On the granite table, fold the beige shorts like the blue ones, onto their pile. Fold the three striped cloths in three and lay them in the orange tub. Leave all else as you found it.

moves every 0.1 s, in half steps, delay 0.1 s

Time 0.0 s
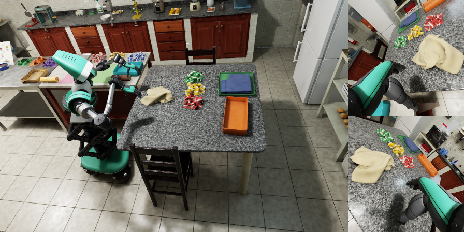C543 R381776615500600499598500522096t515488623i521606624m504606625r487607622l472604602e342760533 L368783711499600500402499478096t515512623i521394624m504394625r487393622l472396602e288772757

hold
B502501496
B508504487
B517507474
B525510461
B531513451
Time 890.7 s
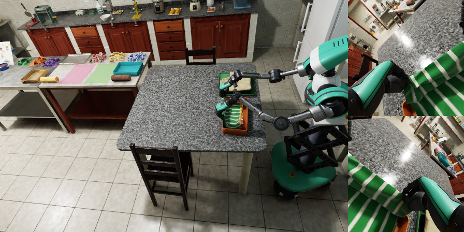C543 R567801622500600500402500520000t518550620i524560626m504552623r488550622l473553609e671775636 L554802567500600500596500472000t513437614i520452622m503446624r487449622l473447609e639774505

R511518500502500507500 L510516497502500507500e507516479
R511518498502500507500 L512518496502500507500
R514516496502500507500 L514516496502500507500
R517514495501500509500 L517516495502498507500
R518512496501500509500e525520519 L517512495504500508500
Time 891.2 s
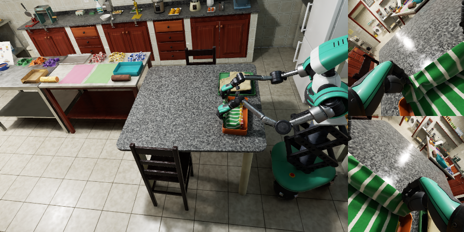C543 R570805621494600502402494520000t518550620i524560626m504552623r488550622l473553609e675780638 L556807566494600502596506472000t513437614i520452622m503446624r487449622l473447609e641778500

R521512495501500509500 L519512494504500508500
R521510495502500507500 L521510495502500507500
R521508495502500507500 L521508495502500507500
R521506495500500506500 L523506495502500505500
R523506495501500504500 L524504494501500504500
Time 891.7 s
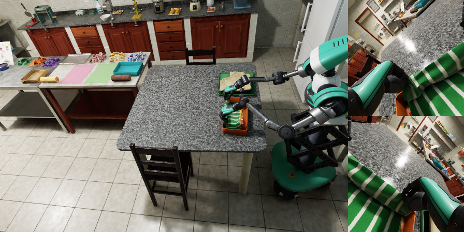C543 R575808620486599503403486520000t518550620i524560626m504552623r488550622l473553609e682786642 L561810565487599504595514473000t513437614i520453622m503446624r487449622l473447609e645784494

R522502497501500504500 L521502495501500504500
R518502496 L517502495501500504500
R512500496501500503500 L512502496
R507500498
hold
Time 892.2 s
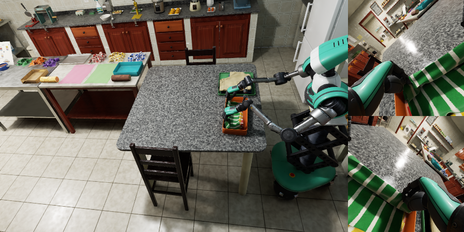C543 R579809619483599504403483519000t518550620i524560626m504552623r488550622l473553609e686789644 L566810564484599505595517473000t513437614i520453622m503446624r487449622l473447609e648787490

hold
L502498501
hold
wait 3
R504500499 L504500499
R510502497 L510502497
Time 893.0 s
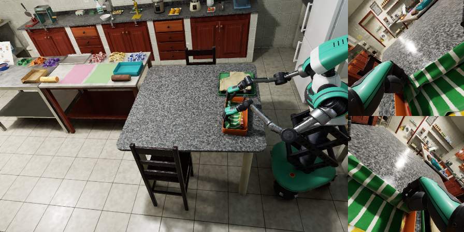C543 R579809619483599504403483519000t518550620i524560626m504552623r488550622l473553609e687789644 L566810564484599505595517473000t513437614i520453622m503446624r487449622l473447609e648787490

R516504497499500502500 L517504495499500502500
R521506495 L521504495
R523506495 L525506494
R521506495 L524506494
R521508495 L524508494
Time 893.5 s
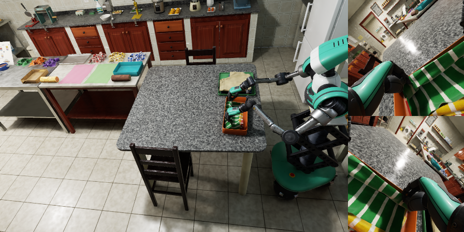C543 R584810618482598503404482519000t518550620i524560626m504552623r488550622l473553609e690791646 L571812563483598505595518473000t513437614i520453622m503446624r487449622l473447609e650789487

R521510495 L523508495
R521512495 L523510495
R521512495 L521512495
R520514497 L521510495
R520516497 L521512495e510504484
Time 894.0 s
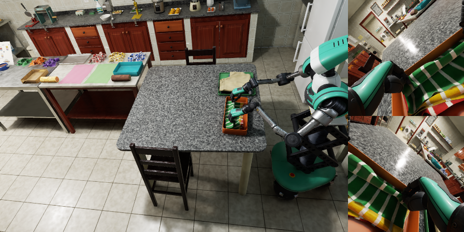C543 R588812617482598503404482519000t518550620i524560626m504552623r488550622l473553609e694793647 L576814562483598505595518473000t513437614i520453622m503446624r487449622l473447609e653792484

R519514494 L521512495e510504483
R519514494 L521512495e510504484
R518514496 L521512495
R520514497 L521512495
R521514495 L521512495
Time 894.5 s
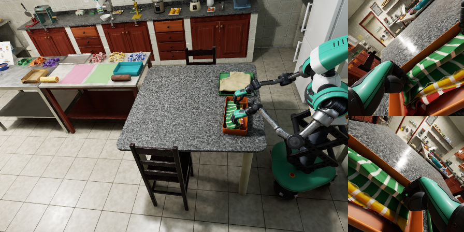C543 R594817615482598503404482519000t518550620i524560626m504552623r488550622l473553609e699795648 L582817560483598505595518473000t513437614i520453622m503446624r487449622l473447609e656793480

R519514494 L521512495
R515512495 L516510497
R511508498 L511508498
hold
L503500499
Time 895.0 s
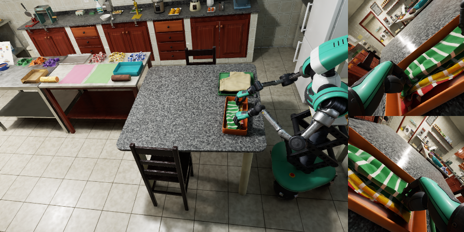C543 R598820614482598503404482519000t518550620i524560626m504552623r488550622l473553609e702797649 L586820559483598505595517473000t513437614i520453622m503446624r487449622l473447609e659794478

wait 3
Rt501522487i496477490 L498498499t506493496i499510495m501507497
R497500501t499510495i496484494m500499499r500503500l500503500 L497498501t504505503i500503499m501503499r500497500l500497500
R496498501t498491503i498496498m500505501r500508500l500505500 L497498501t503522509i501492502m501497500r500492500l500493500
R496498501t498485504i500498499m500506502l499507500 L497500501t502527510i501490503m501497500r500493500l500495500
Rt498478505i500502499m500512502r500508499l499509500 L496498501t502536511i501483503m500491500r500491500l500493500
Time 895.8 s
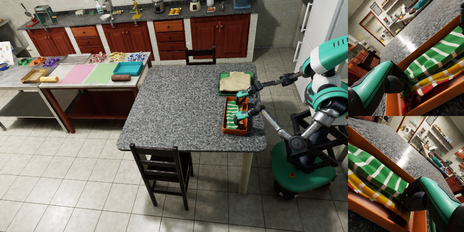C543 R597820615483598503403482519000t517550620i521561626m504553623r488553622l473555609e702797649 L586820559483598505595517473000t512438614i520452622m503445625r487446622l473444609e659794478

R497500501i500500499m500506501r500504500l500505500 Lt504537512i501485504m501494500r500497500l500496500
Rt499489501i500506500m500507500r500507500l500508500 L497498501t504548511i501477504m501488500r500493500l500493500
R497498501t500499500i500502500m500501500r500503500l500503500 L497500501t504521505i500492502m501497500r500498500l500497500
R497498501t500496499i500508500m500506500r500508500l500507500 L497498501t500504500i499495500m500494500r500493500l500492500
R496498501t500497500 L497498501t499495499r500495500
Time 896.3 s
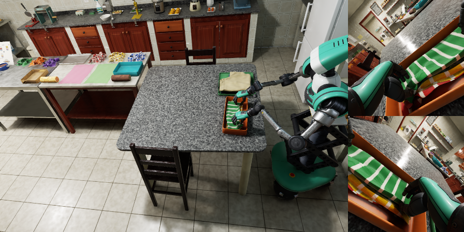C543 R597820615482598503403482519020t515528625i521563625m504564625r487563622l472566609e702797649 L585820559483598505595517473032t516481625i522432626m504435625r487436622l473435609e658794478

Lt499496499
hold
R500494500499500497500 L500496500
R500486500 L500490500501500498500t500499500
R500478500499500496500 L498482499499500496500
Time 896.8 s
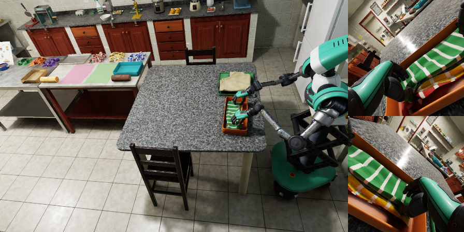C543 R596819615483599503403483519029t515525625i521569625m504568625r487569622l472570609e701797648 L584820560483598505595517473029t515476625i521431625m504432625r487432622l473430609e658794479

R500472500499500491500 L496478501498500493500
R499470502499500491500e476482502 L491476501497500490500
R497470501497500490500 L491474501497500490500
R496472501496500486500 L489472500496500486500
R493470502496500482500 L489474502496500482500
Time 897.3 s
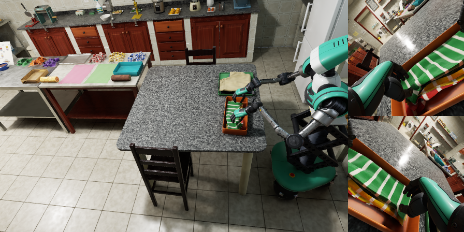C543 R596813615489599502403489520029t515525625i521569625m504568625r487569622l472570609e696793649 L583814560490599503595511472028t515475625i521431626m504432625r487431622l473430609e654792481

R488472504497500478500 L483474505495500479500
R482474502495500477500 L482476504493500478500
R480476503495500477500 L481476506493500478500
R479478505497500480500 L481478506494500481500
R482482504497500484500 L483482505495500485500
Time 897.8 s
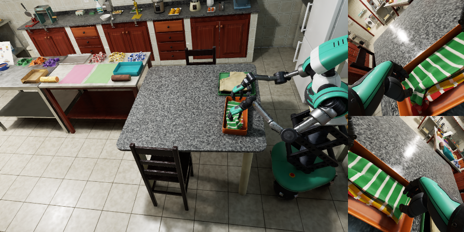C543 R593806616508600498402509520029t515525625i521569625m504568625r487569622l472570609e685787645 L579808560508600498596492473028t515475625i521431626m504431625r487431622l473430609e647785490

R486488504498500489500 L489486502498500489500
R493494502
hold
hold
hold
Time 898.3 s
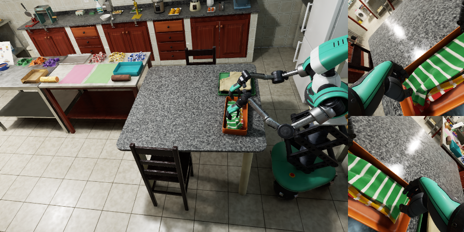C543 R590804617517598497404518520029t515525625i521569625m504568625r487569622l472570609e679783642 L577805561516599496595483473028t515475625i521431626m504431625r487431622l473430609e643781494

R501498503 L499504504498500499500t500499500i500501500
R502498507 L497508508499498497500t500497500i500503500m500502500r500502500l500502500
R504498514 L497512514498498495500t500495499m500501500
R505496517 L498516516498498495500t501487497i500507498m500503499r500504500l500504500
R504496518 L498518516498498495500t500498500i500502500m500503500
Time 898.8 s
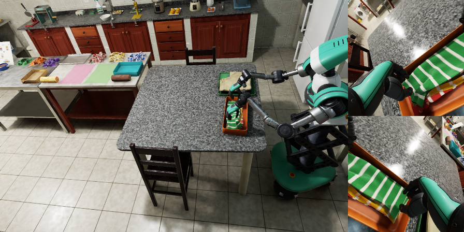C543 R591803618517598497404517520029t515525625i521569625m504568625r487569622l472570609e680783643 L577807562518598495595481474024t515472624i521434626m504433625r487433622l473431609e643781497

R505496517 L499520515500496494500t500493499i500504499m500502500r500504500l500504500
R504498514 L499520515498496493500t499504502i500499501m500500501r500502500l500502500
R504498512 L500522513498498495500t500500501i500502501m500504501r500503500l500503500
R503498510 L500522513499498496500t500494498i500504499m500503499
R502498507 L501524509499498496500t500499500i500502500m500502500r500502500l500502500
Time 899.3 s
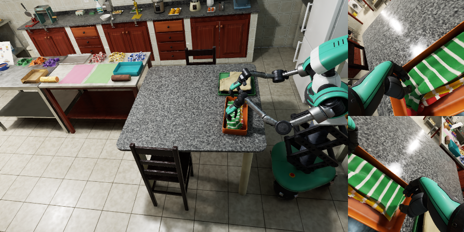C543 R592803622517598497403517520029t515525625i521569625m504568625r487569622l472570609e681783645 L576812566524597494594476476016t515468624i521437625m504435625r487437622l473435609e642781502

R501498504 L502524507t500498500i500502500m500501500
R501498504 L502524507t501493498i500504499m500503499r500502500l499502500
R503498503 L502524505t500500501i500501500m500504500
L505524504t500494498i500504499m500502499
R502500501 L512516502t499504502i501499501m500500501l500501500
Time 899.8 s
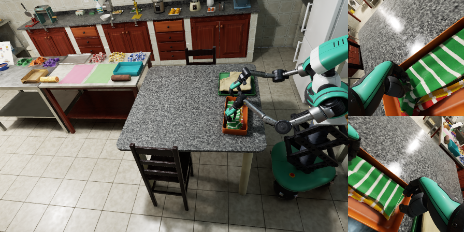C543 R592802623517599497403517520029t515525625i521569625m504568625r487569622l472570609e682783646 L577819568526596494594474477004t516460623i520443624m504440624r487440622l472438609e643782504

L520508499t500497499i500501500m500501500
R500498500 L523502495t501491496i500504498m500503499
R500498500 L524500494t500503500i500499500m500501500
L525498494
L526498492t499508503
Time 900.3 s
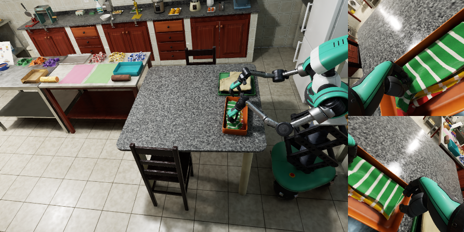C543 R592802623517598497404517520029t515525625i521569625m504568625r487569622l472570609e682783646 L581821568525597494594474477000t516457622i521444624m504443624r487441622l472439609e645785501

L525496494
L525494494t500501500r500502500l500502500e502504482
L524492494t501494498i500503499m500502499r500506500l500506500
L524490494t501489496i500506498m500503499
L524492494500500500500
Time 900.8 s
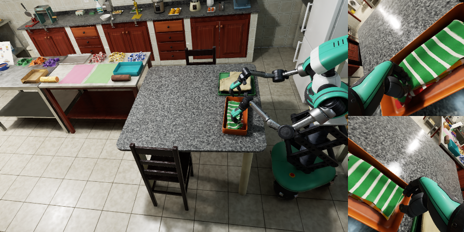C543 R592802623517598497404517520029t515525625i521569625m504568625r487569622l472570609e682783646 L588820566525597494594474477006t515463624i521442625m504442625r487443622l472441609e647787497

L524492494t501493498m500502500
L517486495t500508503i500496502m500497501r500495500l500494500
L507482498m500497501l500494500
hold
hold
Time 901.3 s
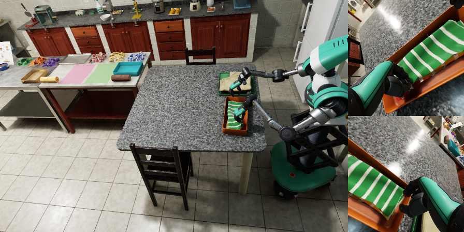C543 R592802623517598497403517520029t515525625i521569625m504568625r487569622l472570609e682783646 L592817565525597494594474477004t515462624i521443625m504442625r487443622l472441609e648788494

hold
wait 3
R500498500l500501500 L500492500t500502500i500498500m500498500r500498500l500498500
R501496498t500499500i500501500m500501500r500501500l500502500 L500486500
R501494498 L501478498
R501492498t500498500i500502500m500502500r500502500l500502500 L501472498t500502500i500498500m500498500r500498500l500498500
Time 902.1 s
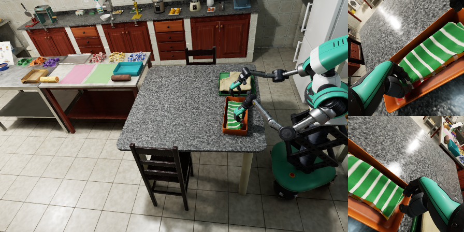C543 R592802623517598497404517520029t515525625i521569625m504569625r487569622l472571609e682783646 L592815565525597494594474477010t515466624i521441626m504440625r487440622l472438609e647788495

R503490497 L499468497
R503490497t500498500i500502500m500502500r500502500l500502500 L496468499501502503500t500502500i500498500m500498500r500498500l500498500
R501490496 L495470496t500503500i500497500m500497500r500497500l500497500
R502488494499498502500t501498500i500502500m500502500r500502500l500502500 L494472494502504505500m500498500l500498500
R503488492501498503500 L490472492502504505500t500505500i500495500m500496500r500495500l500496500
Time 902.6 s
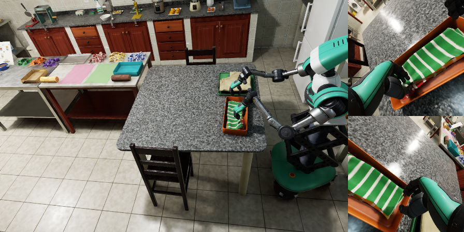C543 R592800623517598497404517520034t514523625i521571625m504571625r487572622l473574609e681782646 L591808565524597494594475476016t515469624i521438626m504438625r487437622l473435609e646785495

R502490494501498503500t500498500i500502500m500502500r500502500l500502500 L486474491502504507500t500502500i500498500m500498500r500498500l500498500
R502490494t500498500 L484476492t500505500i500495500m500495500r500495500l500495500
R503490492t500497500i500502500m500502500r500502500l500502500 L482478491501502504500t500502500i500498500m500498500r500498500l500498500
R501490492499498502500t500498500 L481478489501502504500t500506500i500495500m500494500r500495500l500495500
R501490492t500498500i500502500m500502500r500502500l500502500 L481480487502502505500t500502500i500498500m500498500r500499500l500498500
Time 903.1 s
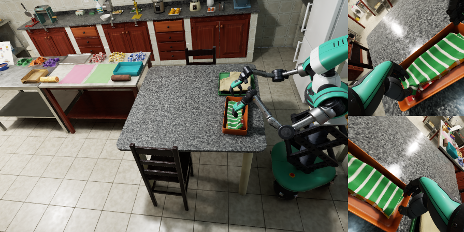C543 R593798621515599497403516518039t515520625i521574625m504574625r487574622l473576609e681782646 L588802563519598495594480473027t515474624i521432626m504432625r487431622l473430609e644783494

R503490492 L479482488502502505500t500506500i500495500m500495500r500495500l500495500
R503490492t500498500m500502500l500502500 L479484488501504504500t500502500i500498500m500499500r500498500l500498500
R503490492502498501500r500501500 L479484488501504504500t500505500i500495500m500495500r500494500l500495500
R503490492501498503500i500501500r500501500 L479486488501502504500t500502500i500498500m500498500r500498500l500498500
R503492492 L480490491t500504500i500496500m500496500r500496500l500496500
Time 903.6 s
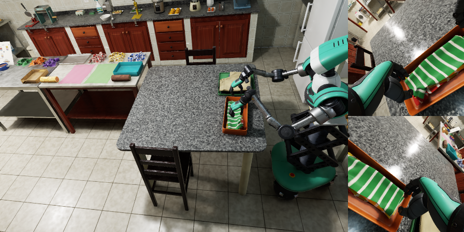C543 R593795619514599498403515517044t515518625i521576625m504576625r487576622l473579609e680781645 L582797560515599495594484470037t515479624i521427626m504427625r487427622l473425609e643781492

R502494494 L486492493501500503500
L493496495
hold
hold
hold
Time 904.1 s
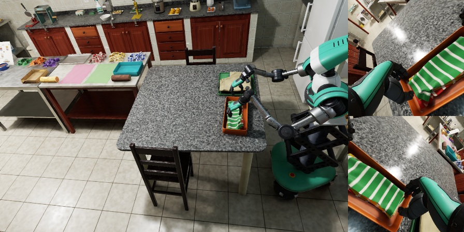C543 R593794618514599498402514517045t515517625i521577625m504577625r487577622l473579609e680781645 L579796558513599496594486470044t515483624i521423626m504424625r487423622l473421609e642780492

L500504500t500499500i500501500m500501500r500501500l500501500
L497510501499500497500t500496500i500504500m500503500r500503500
L496518501498498495500t500490500i500509500m500508500r500509500l500507500
L496524501498498495500t500488500i500513500m500512500r500513500l500511500
L497528501499496496500t500489500i500513500m500512500r500513500l500511500
L497528501499496496500t501498499i500503499m500501499r500506500l500508500
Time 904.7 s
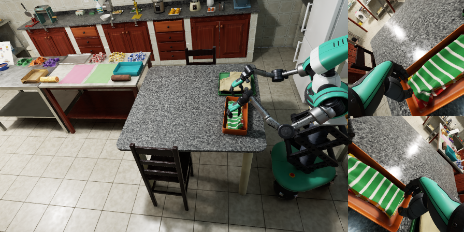C543 R593794618514599498402514517045t515517625i521577625m504577625r487577622l473579609e680781645 L578799558516599495594483471028t515475624i521432626m504431625r487431622l473427610e642780492

L498526499498496495500t502485495i499508497m500504498r500505500l500507500
L498526499498498495500t500498500i500503500m500504500l500504500
L497526501498498495500m500503501l500503500
L497526501500496494500t499503502m500503501
L498526499500496494500t500493498i500504498m500502499
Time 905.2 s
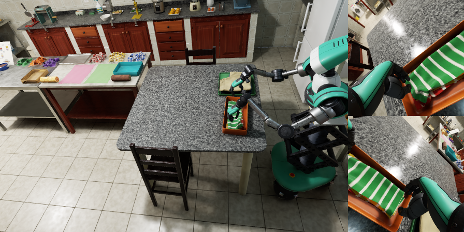C543 R593794618514599498402514517045t515517625i521577625m504577625r487577622l473579609e680781645 L577806558521598494594478474011t515466623i521441625m504439625r487440622l473437610e643781494

L498528499498498495500t502479493i499511496m501506498
L500528500499498497500t500499500i500501500m500501500
L500526500t501495499i500502500m500502500
L503526499t499509503i500495501m500498501
L502526501i500496501
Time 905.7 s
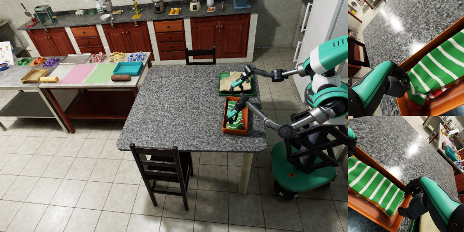C543 R593794618514599498402514517045t515517625i521577625m504577625r487577622l473579609e680781645 L577814558525597494594474477000t516459622i521445624m504442624r487440622l473438610e644783495

L502526501m500498501
L503526499
L505524498
L510520495
L519510494
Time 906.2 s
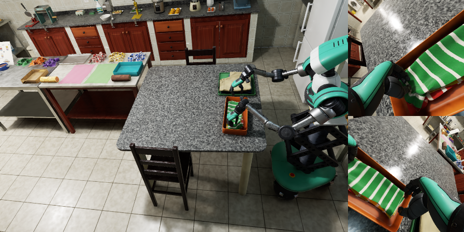C543 R593794618514599498402514517045t515517625i521577625m504577625r487577622l473579609e680781645 L578820558525597494594475477009t514465624i521441625m504441625r487440622l473438610e646786494

L524502494
L526496492e505504479
L527494490
L524490492
L522488491
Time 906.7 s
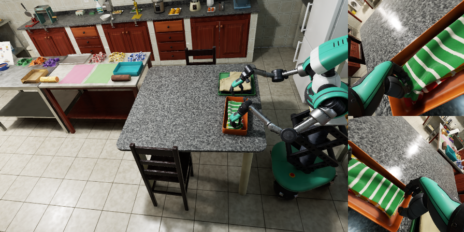C543 R593794618514599498402514517045t515517625i521577625m504577625r487577622l473579609e680781645 L584821556524597494594475477009t515465624i521441625m504441625r487440622l473438610e648788490

L524490492
L524496492
L522498493
L515500495
L508500496
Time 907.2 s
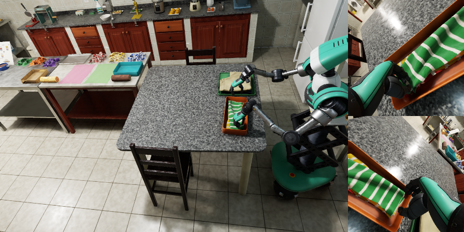C543 R593794618514599498402514517045t515517625i521577625m504577625r487577622l473579609e680781645 L590820554524597494594475477009t515465624i521441625m504441625r487440622l473438610e650789486

hold
hold
hold
L500492500t500501500
L500484500498500499500t500502500i500499500m500499500r500499500l500499500
L500474500
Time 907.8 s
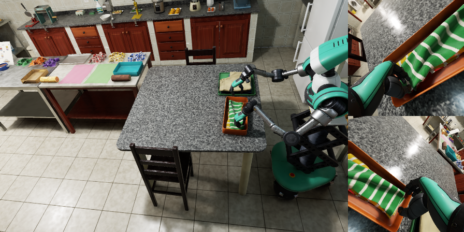C543 R593794618514599498402514517045t515517625i521577625m504577625r487577622l473579609e680781645 L591819553525597494594475477009t515465624i521441625m504441625r487440622l473438610e651790485

L500468500t500502500i500498500m500498500r500498500l500498500
L500466500501500498500
L499464502t501503500i500497500m500497500r500497500l500497500
L497464501499502502500t501504500i500496500m500497500r500497500l500497500
L495466502501502504500t500503500i500497500
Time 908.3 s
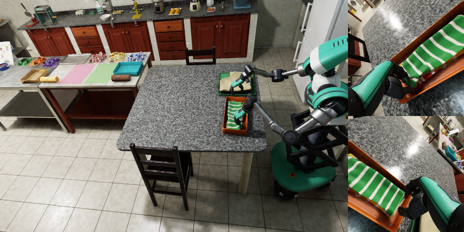C543 R593794618514599498402514517045t515517625i521577625m504577625r487577622l473579609e680781645 L590813554526596494594474477014t514467624i521439625m504439625r487438622l473436610e648787487

L492466504502504507500t500505500i500495500m500495500r500495500l499495500
L490468505502504507500t500503500i500497500m500497500r500497500l499497500
L485470505502504507500t500506500i500495500m500494500r500494500l500494500
L481472506502504505500t500502500i500498500m500498500r500498500l500498500
L481474506502504505500t500506500i500494500m500494500r501494500l500494500
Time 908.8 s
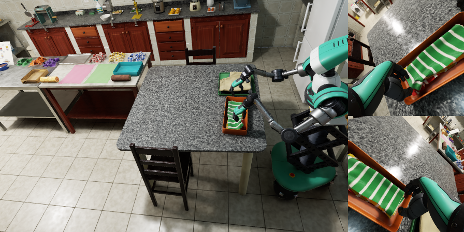C543 R593794618514599498402514517045t515517625i521577625m504577625r487577622l473579609e680781645 L588803555520598494594479474026t515474624i521433625m504433625r487432622l472430610e646784487

L478476507502504505500t500502500i500498500m500498500r501498500l500498500
L478476507502502507500t500506500i500494500m500494500r500494499l500494500
L478478507502502507500t500502500i500498500m500498500r500498499l500498500
L481482506501502504500t500505500i500495500m500495500r500495500l500495500
L485488505501502503500
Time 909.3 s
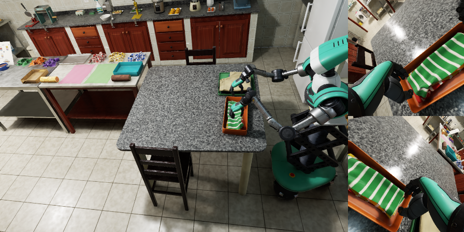C543 R593794618514599498402514517045t515517625i521577625m504577625r487577622l473579609e680781645 L582797556515599495594484471039t515480624i521426625m504426625r488426621l473423610e643781490

L492494504
hold
hold
hold
R505494504t500498500i500502500m500502500r500502500l500502500 L504494495499500502500t500502500i500499500m500499500r500499500l500499500
R509488505501502503500t500497500r500503500 L505486491501500503500t500503500i500498500m500498500r500497500l500498500
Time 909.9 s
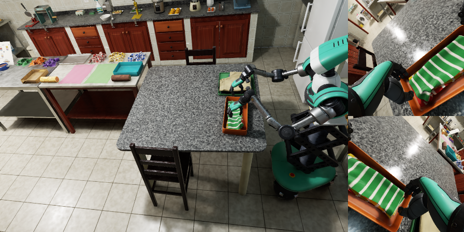C543 R593794618514599498402514517045t515517625i521577625m504577625r487577622l473579609e680781645 L580796557514599495594485470045t515483624i521423625m504423625r488423622l473420610e643780491

R516480508501502504500t500495500i500504500m500504500r500504500l500504500 L508478488502500505500t500504500i500496500m500496500r500496500l500496500
R519474511500504506500t500498500i500502500m500502500r500502500l500502500 L512474485502500507500t500502500i500498500m500498500r500498500l500498500
R521472512502504507500t500495500i500506500m500505500r500505500l500505500 L513472481502500507500t501505500i500495500m500495500r500495500l500495499
R521472512502504507500t500498500i500502500m500502500r500502500l500502500 L515472482502500505500t501502500i500498500m500498500r500498500l500498500
R524472511502502505500t500493500i500506500m500507500r500507500l500504500 L515472482502500505500t500507500i500493500m500493500r500493500l500496500
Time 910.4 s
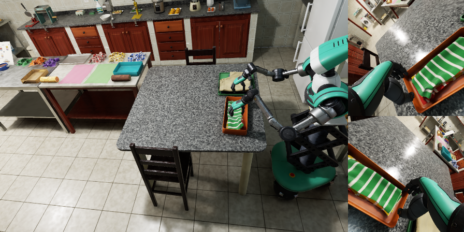C543 R597789620509600498402509519053t515513625i521581625m504581625r487581622l473584610e682782648 L582790554509600497595490470053t515487624i521419625m504419625r488419622l473416610e643780487

R524472511501502504500t500498500i500502500m500502500r500502500l500501500 L515472482502500507500t500502500i500498500m500498500r500499500l500499500
R524474511500504506500t500493500i500507500m501507500r500507500l500504499 L515472482502500507500t500507500i500494500m500494500r500494500l501498500
R524474511502504507500t500498500i500502500m501502500r500502500 L515472482502500507500t500502500i500499500m500499500r500499500l500498500
R524474511502504505500t501493500i500507500m500507500r500507500l500505499 L517472483502500505500t500507500i500493500m500493500r500493500l500494498
R524472511502504505500t501497500i500502500m500502500r500502500l500501500 L517474483502500505500t500502500i500498500m500498500r500498500l499497499
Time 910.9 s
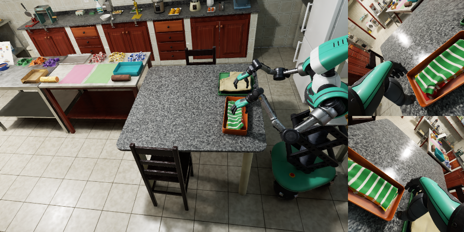C543 R603782623503600499403503522067t514506625i521588625m504588625r487589622l473589609e686782652 L585783550503600499595497470066t515494624i521413626m504413625r488412622l473411609e645780482

R524474509502504507500t500492500i500507500m500507500r500507500l500505498 L517476481502500507500t500507500i500493500m500493500r500493500l499494497
R524476509502504507500t500497500i500503500m500503500r500503500 L517474481502498507500t500502500i500498500m500498500r500498500l499496498
R526476509502506507500t500494500i500507500m500507500r500507500l500508497 L519474481502498507500t500507500i500493500m500493500r500493500l500493497e505492479
R526474509502508505500t500497500i500503500m500503500r500503500l500504498 L519474481502496507500t500502500i500498500m500498500r500498500
R527474508502508505500t500494500i499505500m500506500r500506500l500504498 L520476480502496507500t500507500i500494500m500493500r500493499l499491496
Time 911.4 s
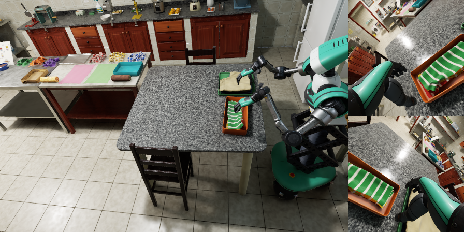C543 R609776625497600501404497526081t515499625i522595625m504595626r487596622l473596607e689782655 L589777545497600501595503470079t515500624i521406626m504406626r488406622l473408608e646779477

R527476508502508507500t500497500m500503500r500503500 L520478480502496505500t500503500i500498500m500497500r500497499l499494498
R527478508502508507500t500496499i500505500m500505500r500505500l500503499 L522478480502496505500t500506500i500495500m500494500r500494500l499493497
R527478508502506507500t500497499e513486524 L521476482502496507500t500502500m500497500r500497500
R527476508502506505500t500496499i500504500m500505500r500504499l500503498e518474534 L521476482502496507500t500505499i500495499m500494500r500495500l500496498
R527478508502508505500i500501500m500502500e518470534 L520478480502496507500t500502499i500498499m500497499
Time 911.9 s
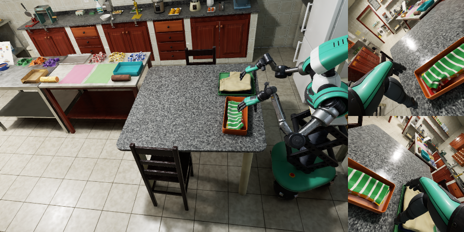C543 R616770627491600503406490533096t515492624i521603625m504602626r487603622l472601604e692781658 L594771540491600503596510474095t515508624i521398625m504399626r487398622l472399604e648779472

R523480506502506505500t500497499i500502499m500503499r500503500l499503498e516474527 L519482483t500504499i500497499m500496500r500496500l500497498
R518488502501504504500l499504498e512484519 L515490488499498504500
R508492501m500502500e505490510 L506492494499500502500
Ll499498499
hold
